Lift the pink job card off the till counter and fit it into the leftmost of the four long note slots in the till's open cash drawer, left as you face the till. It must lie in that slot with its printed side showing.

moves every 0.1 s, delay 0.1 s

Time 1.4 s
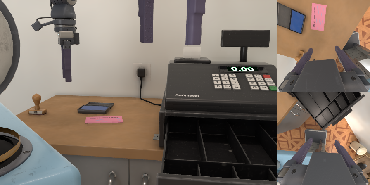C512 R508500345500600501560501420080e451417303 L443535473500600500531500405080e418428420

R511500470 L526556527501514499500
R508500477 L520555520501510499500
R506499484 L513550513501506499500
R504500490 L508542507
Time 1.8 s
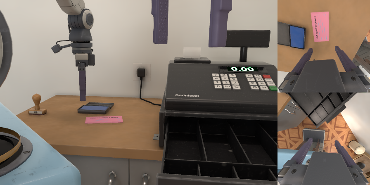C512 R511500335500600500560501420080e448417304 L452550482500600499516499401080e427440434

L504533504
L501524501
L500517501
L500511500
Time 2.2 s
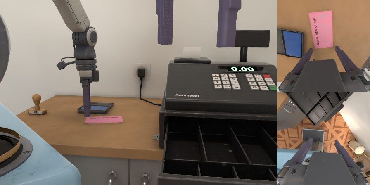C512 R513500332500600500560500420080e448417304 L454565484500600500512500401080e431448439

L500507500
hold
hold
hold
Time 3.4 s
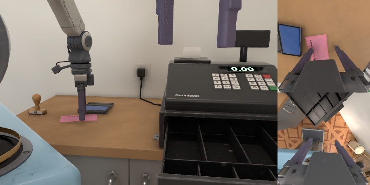C512 R513500332500600500560500420080e448417304 L450567485500600500513500401080e428448441

L479501503
L486502502
L492503501
hold
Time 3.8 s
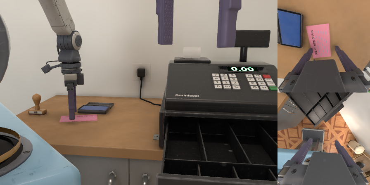C512 R513500332500600500560500420080e448417304 L441567486501600500515500401080e424447442

L498502500
hold
hold
hold
L495499501
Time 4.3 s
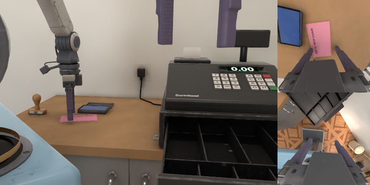C512 R513500332500600500560500420080e448417304 L440568487500600500515500401080e423448442

L489497501500499501500
L482497502
L479497503500498500500
L481499503
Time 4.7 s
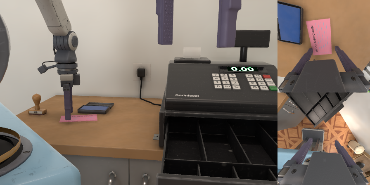C512 R513500332500600500560500420080e448417304 L438567487500600500515500401080e422447442

L486501502
L492503501
L496503500
hold
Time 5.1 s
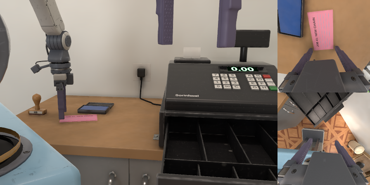C512 R513500332500600500560500420080e448417304 L432567488500600500517500401080e419447443

L499501500
hold
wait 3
L501502500
L501505500
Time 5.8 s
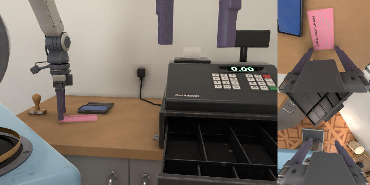C512 R513500332500600500560500420080e448417304 L432568488500600500517500401080e419447443

L501507500
L500507500
L500506500
L500504500
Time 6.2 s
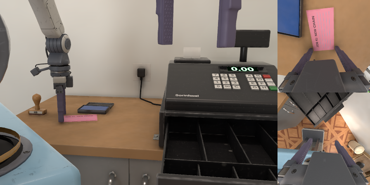C512 R513500332500600500560500420080e448417304 L432570488500600500517500401080e419448444

L500503500
L500502500
L500502500
hold
L500500500
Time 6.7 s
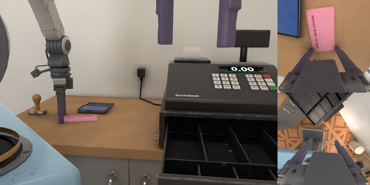C512 R513500332500600500560500420080e448417304 L432571488500600500517500401080e419449445

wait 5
L500500500500500500497
hold
L500500500500500500497
hold
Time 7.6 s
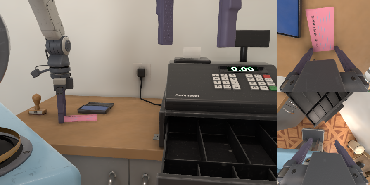C512 R513500332500600500560500420080e448417304 L432571488500600500517500401077e419449445

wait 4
L500495500
L500488498
L502476495
L505465489
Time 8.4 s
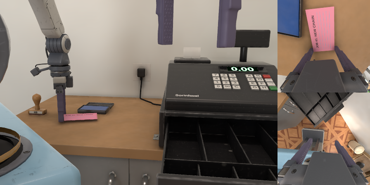C512 R513500332500600500560500420080e448417304 L432569488500600500517500401076e419448444

L510455480500497502500
L514449471499494503500
L518448463499491505500
L522450457499489505500
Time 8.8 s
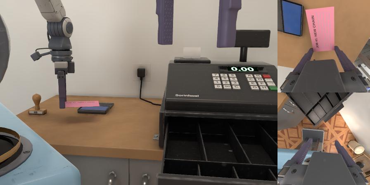C512 R513500332500600500560500420080e448417304 L434556482499600500519500402076e419439435

L525454453499487506500
L528458451499486507500
L529461449498485507500
L531464447498484508500
